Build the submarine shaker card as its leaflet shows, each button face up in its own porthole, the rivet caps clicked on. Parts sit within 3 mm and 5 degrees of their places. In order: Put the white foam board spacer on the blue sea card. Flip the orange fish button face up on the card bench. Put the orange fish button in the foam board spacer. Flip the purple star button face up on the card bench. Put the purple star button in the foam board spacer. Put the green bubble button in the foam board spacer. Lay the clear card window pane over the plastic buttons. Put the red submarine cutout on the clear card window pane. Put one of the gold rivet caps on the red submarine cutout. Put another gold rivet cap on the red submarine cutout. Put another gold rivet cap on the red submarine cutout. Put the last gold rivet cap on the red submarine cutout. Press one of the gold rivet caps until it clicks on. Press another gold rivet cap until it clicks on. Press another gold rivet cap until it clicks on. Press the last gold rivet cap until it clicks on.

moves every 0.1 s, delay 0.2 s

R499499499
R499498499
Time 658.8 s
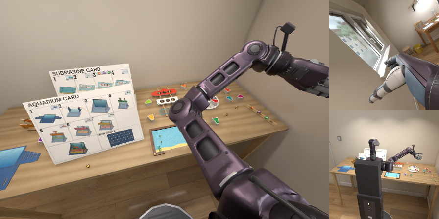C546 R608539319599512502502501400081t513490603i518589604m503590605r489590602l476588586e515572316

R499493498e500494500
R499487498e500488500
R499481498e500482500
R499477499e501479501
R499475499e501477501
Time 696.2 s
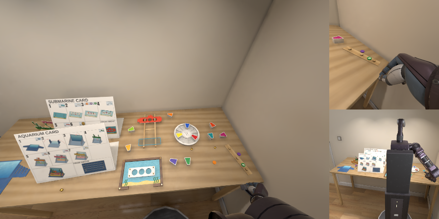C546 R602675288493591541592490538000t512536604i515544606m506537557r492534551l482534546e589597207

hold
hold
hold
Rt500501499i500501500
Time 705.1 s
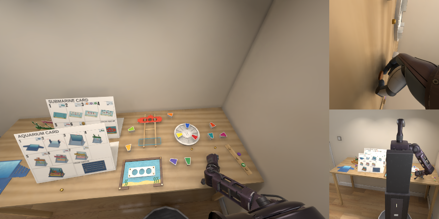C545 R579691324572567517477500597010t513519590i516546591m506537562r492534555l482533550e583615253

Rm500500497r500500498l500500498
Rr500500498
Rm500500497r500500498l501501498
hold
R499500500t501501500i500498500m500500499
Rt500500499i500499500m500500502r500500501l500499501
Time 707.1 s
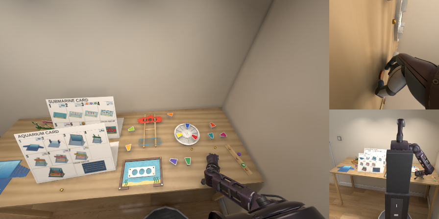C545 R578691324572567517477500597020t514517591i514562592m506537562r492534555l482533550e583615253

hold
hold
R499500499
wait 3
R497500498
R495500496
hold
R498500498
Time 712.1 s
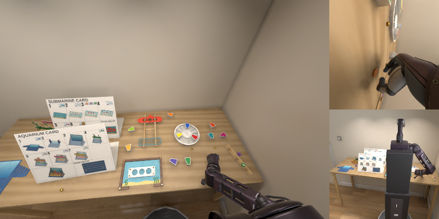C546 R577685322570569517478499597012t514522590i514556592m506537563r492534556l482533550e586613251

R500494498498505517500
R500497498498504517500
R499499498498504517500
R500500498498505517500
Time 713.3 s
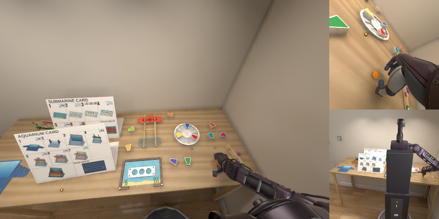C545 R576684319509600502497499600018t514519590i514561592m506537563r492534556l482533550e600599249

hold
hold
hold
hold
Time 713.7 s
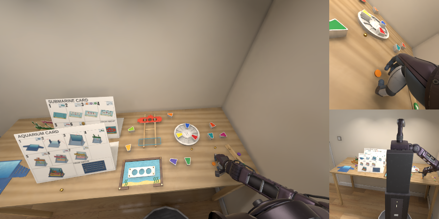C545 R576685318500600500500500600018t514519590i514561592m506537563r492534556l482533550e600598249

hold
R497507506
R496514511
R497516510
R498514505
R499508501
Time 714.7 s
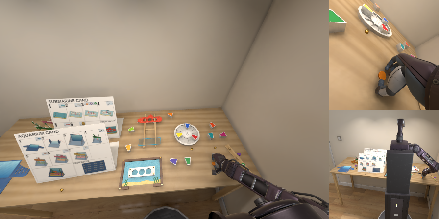C545 R575692321500600500500500600017t514519590i514560591m506537563r492534556l482533550e596604252

R500502499
hold
Rt499499500
Ri499501501
Ri499501502
Rt500500501
Rt500500501
hold
hold
R500502499
R500501499
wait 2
Rt501505500i500495501
Ri501495500
Ri501495500
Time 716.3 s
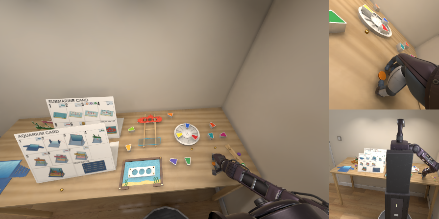C545 R575692321500600501500499600018t513518591i514560592m506537563r492534556l482533550e596603252

Ri501495500
Rt500502500i500495501
Rt500498500
Rt500500499i500499499m500500499r500500499
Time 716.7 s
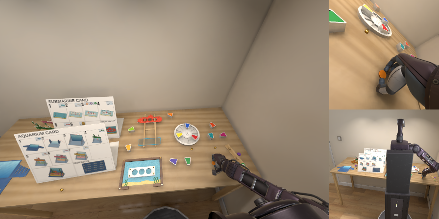C545 R575692321500600500500500600011t514522591i515555591m506537563r492534556l482533550e596603252

Rt500503498i500498498m500500497r500500497l500500498
Rl501500498
Rt500504499i500497499m500500497
Rt500502500i500497500m500500497r500500498l501500498
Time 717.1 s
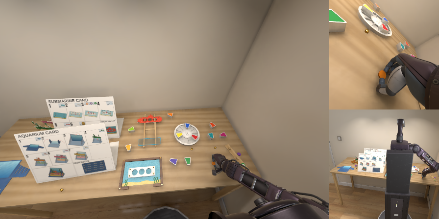C545 R575692321500600500500500600009t514523590i515553591m506537561r492534554l482533549e596603252

Rr500500498
Rm500500497r500500498l500500498
R499498500t501503499i501496499r500500498
R499496500m500500498l500501498
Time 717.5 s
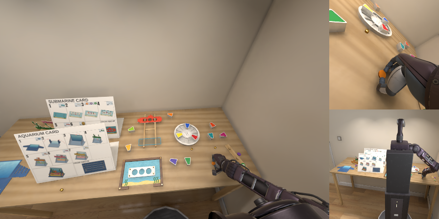C545 R575692321500600500500500600009t514524590i515553591m506537557r492534552l483533547e596603252

R503489502i501496499r499501498
R510480507500502500500t500502499r499501499
R520477514500506500500m500500501
R532481523500511500500r500501501l500500501
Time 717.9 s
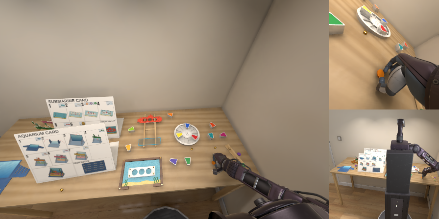C545 R576689321500600500500500600008t515524590i515552591m506537555r492534549l482534545e597602252

R540488529500515500500
R544493532500516500500
R543496532500516500500
R541497530500515500500
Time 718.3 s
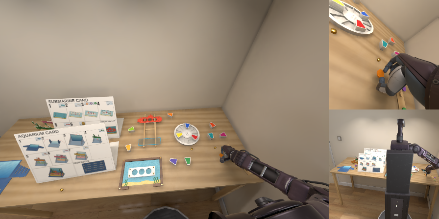C545 R590682331500600500517500599007t515524590i515552592m506537556r492535550l482534545e600596257

R534499525500511500500m500500501
R525502518500506499500
R514503510t500504499i501495498m500500499r500500499
R505501504t499503499l500500499
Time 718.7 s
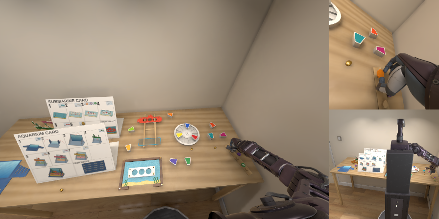C546 R606682343499600500534501594007t515524590i515552592m506537557r492535550l482534546e597596267

Rt499502499i500496499m500500499
Rt500502499m500500501r500500501l501500500
hold
Rl500500501
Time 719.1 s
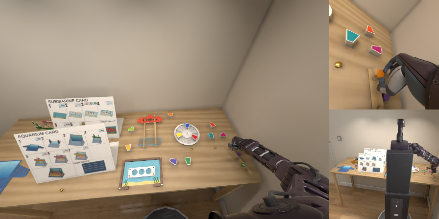C546 R609682345500600500535500594007t514524591i515552592m506537556r492535549l482534545e595596271

hold
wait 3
R498499499
hold
hold
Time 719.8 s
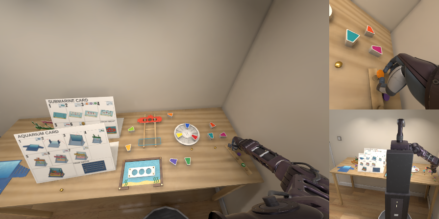C546 R609682344500600500535500594007t514524591i515552592m506537557r492535551l482534546e595596271

R499499499
hold
R499500499
R499505498
R500510498
R500511498
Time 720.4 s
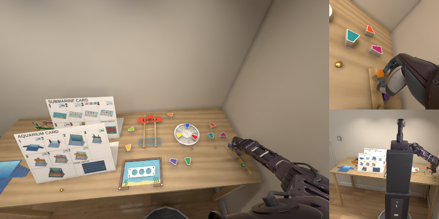C546 R609683344500600500535500594007t514524591i515552592m506537557r492535551l482534546e595596270

R499508499
R499506499
R499505499
hold
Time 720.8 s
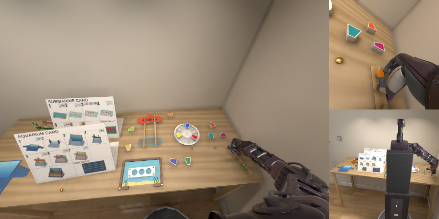C546 R609687344500600500535500594007t514524591i515552592m506537557r492535551l482534546e593599272

hold
hold
hold
hold
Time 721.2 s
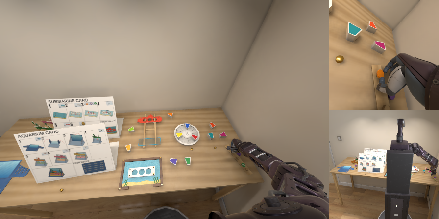C546 R609688344500600500535500594007t515524591i515552592m506537557r492535551l482534546e592600273

Rt500501500i500498499
Rt500499500i500499500
Rt500498500i500502500
Rt499495501i499505500
Rt499493501i499510500m500500502r500500501l500500501
Rt499496500m500500503r500500502
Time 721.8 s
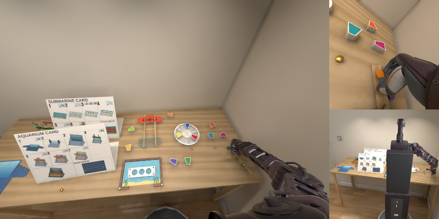C546 R609688344500600500535500594008t514523591i515551592m506537557r492535551l482534546e592600273

Rt500499499m500500504l500500501
Rr500500502l500500501
Ri500500499m499500502l500500501
Rr500500502l500500501
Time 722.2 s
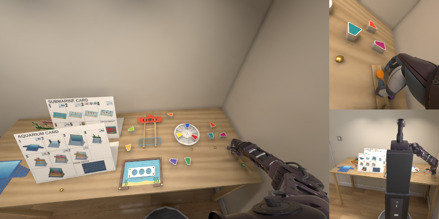C546 R609688344500600500535500594019t513518591i514561592m506537560r492535552l482534547e592600273

Rm500500501l500500501
Rr500499502l501499502
Rl501499502
R498495499500499499500
R498488499500498497500
R497485499500496494500
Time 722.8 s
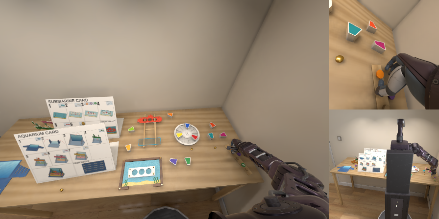C546 R609688344500600500535500594018t514518591i514561591m505537562r492534555l482533549e592600273

R496490499499492490500
R496495499499490486500
R496497499500489485500
R496498499500490485500
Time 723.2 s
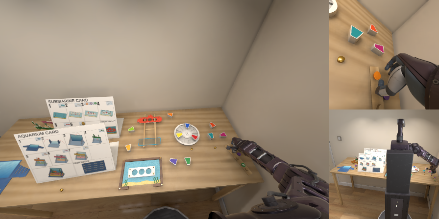C545 R609684344508600499529498596018t514518591i514561591m505537562r492534556l482533550e594598269

R496498499499490486500
R496497499499490486500
R496497499499489485500
R496498498499489485500
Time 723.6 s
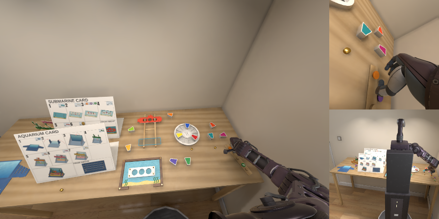C546 R608683344529596501514495599018t514518591i514561591m505537562r492534556l482533550e594600267

R496498498500489485500e499502498
R496498499500489485500
R497498499499490485500
R497499498499490486500
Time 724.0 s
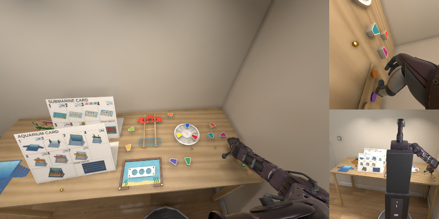C546 R608682343548587507497494600018t514518591i514561591m505537562r492534556l482533550e594602265

R497499498499490487500
R497499498499492489500
R498499499500494492500
R498499500500496495500
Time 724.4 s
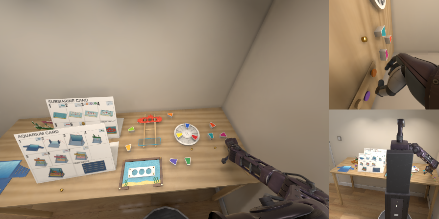C546 R607681343563576514481498598018t514518591i514561591m505537562r492534556l482533550e593603264

R499499500
hold
hold
hold
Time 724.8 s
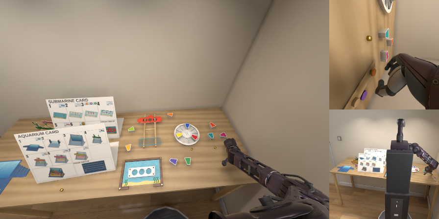C546 R607681343568571518475500597018t514518591i514561591m505537562r492534556l482533550e593603264

hold
R500499500
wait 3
Rt500499501i500501502
Rt501495506i499507508
Rt500485513i498517513
Rt500477511i499522510
Rt500477505i500517504
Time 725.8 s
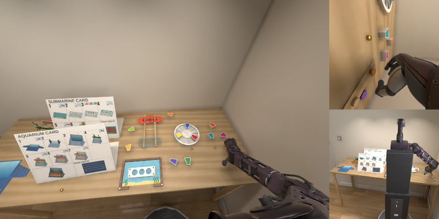C546 R607680343568571518475500597021t514517593i513563595m505537562r492534556l482533550e593603264

Rt499486500i501510499
hold
hold
Ri500501500
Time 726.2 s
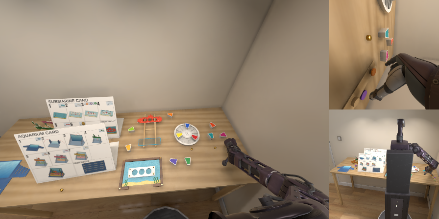C546 R607680343568571518475500597058t514492603i512587604m505537562r492534556l482533550e593603264

R499500500500500499500t500511501i500489502
R498503501501500496500t500517501i500482502
R497506502502500492500t500516501
R496508502503500489500t500514500i500488500
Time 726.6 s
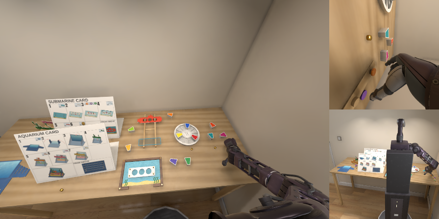C546 R607681343569570518475500597051t513496604i513582605m505537562r492534556l482533550e593603264

R496508502503500488500t500508500i500489500
R496508501503500490500t500506500i500496500r500500499
R497508501502500493500i500496500r499500500
R498508500t500503500r499500500
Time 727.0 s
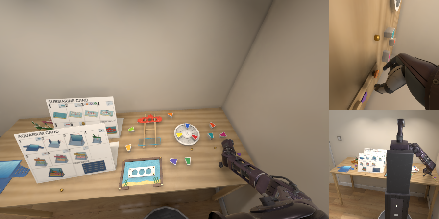C546 R607684344579559520475500597026t513512604i513565606m505537562r492534556l482533550e586609265

R498507500t499500500i500499500r500500501
R498505500t500504499i500494499r500500499
Rt499500500i500499500r501500500
Rt500504500i500495500r500500499l500500499
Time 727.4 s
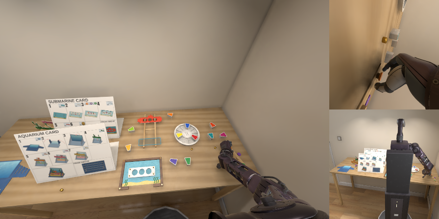C546 R606687344581555521475500597023t513514604i513563606m505537562r491534556l482533550e581613266

R499499499t500501500i500502500r500500501l501500500
Rr500500501l500500501
Rr500500501l500500501
hold
Rr500500499
hold
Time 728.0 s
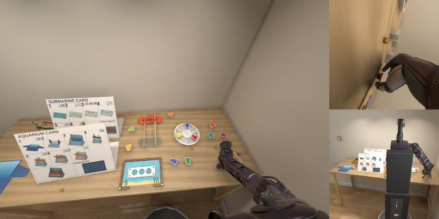C546 R606687344581555521475500597020t513517604i513562605m506537562r492534555l482533550e581613266

hold
R500499500t500504500i500496500
R500498500
Ri500496500
Rt500503500i500496500
Ri500496500
Rt500503500i500496500
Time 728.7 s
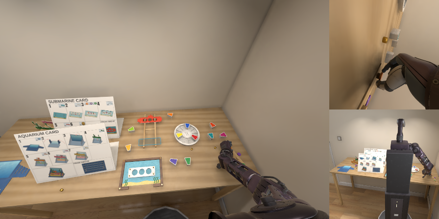C546 R606687344581555521475500597014t513521604i513558605m506537562r492534555l482533550e581613266

Rt500503500i500496500
Rt500503500i500495500
Rt500502500i500497499l500500499
Rt500506499i501493498m500500498r500500498l500500498
Rt500507498i501494498m500500497l501500498
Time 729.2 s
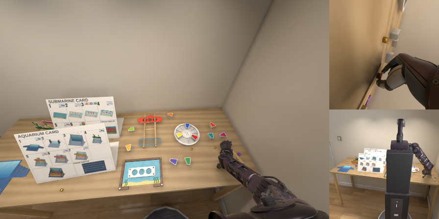C546 R606687344581555521475500597010t513523604i513555606m506537562r492534555l482533550e581613266

Rt501509498i501493498r500500497l501500498
Rm500500497l501500498
Rr500500498l500500498
R499498500m500500497r500500498l500500498
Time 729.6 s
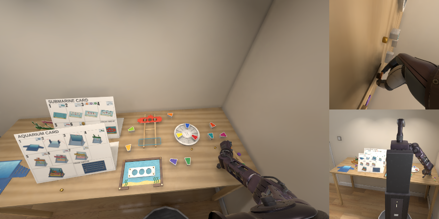C546 R606687344581555521475500597009t513524604i513553605m506537560r492534553l482533548e581613266

R498491499
R498485499500500501500m500500497r500500498l500501498
R497485498501502505500
R494491496502504511500
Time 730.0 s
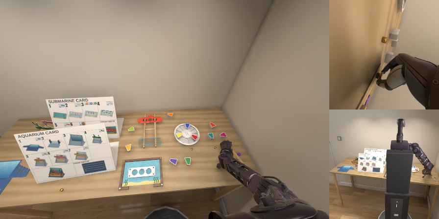C546 R606686344581555521475500597009t513524604i513553605m506537556r492534551l482533546e582612266

R492495495503505515500
R491497494504505517500t500507498r500501499l500501499
R491498494504505518500
R491498494503506518500
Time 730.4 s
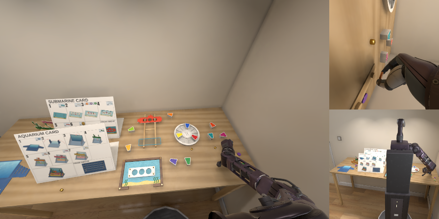C546 R604682343574565519480495598009t513524604i513553605m506537554r492534549l482534545e587609263

R491498494503506518500
R491499494503505518500r499501500
R491498493503505518500e509493493
R492498493503506518500e508493493
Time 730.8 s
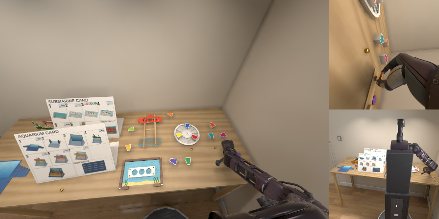C546 R600682341556581517490486599009t512524604i513553605m506537554r492534548l482535544e591607259

R491499493504506518500e506495492
R492499494504505518500e505497491
R492499493503505518500
R491499494503506518500
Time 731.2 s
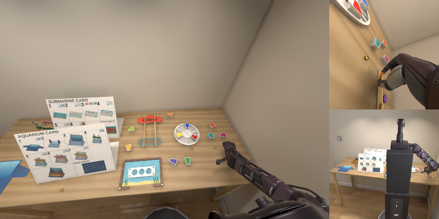C546 R596682338535592518503480598009t512524604i513553605m506537554r491535548l482535544e594605256

R491500494503506518500
R491500493503505517500
R492500493504505517500
R492500493504506518500
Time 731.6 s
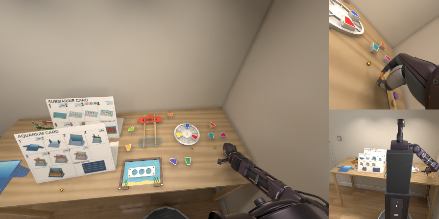C545 R592681336511597520516478596009t512524604i513553605m506537554r491535548l482535544e595604251

R491500493503506518500
R491500493503505518500
R491500493503505518500
R491501494503506518500
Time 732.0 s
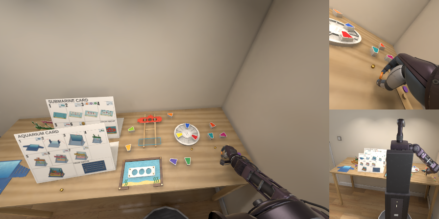C545 R588681333488596525530479593009t512524604i513553605m506537554r491535548l482535544e594605246

R492501494504506517500
R491501493504505518500
R491501493503505518500
R491501493503506518500
